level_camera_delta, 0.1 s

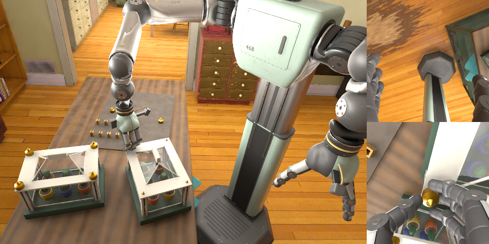R -164 678 723, 1 100 -2, 64 -2 -77, 20, tips 0 -16 144, 23 9 144, 0 22 147, -23 8 144. L 321 470 365, 1 100 0, -91 0 41, 126, tips 0 76 145, 23 -74 147, 0 -74 147, -23 -74 147. Base. Camera 847, 4 61 79, 100 -6 0

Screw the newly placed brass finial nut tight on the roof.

R501500500501555499486t500509497i500500500m500487496r500499500 L500499500500500500500 B500500500
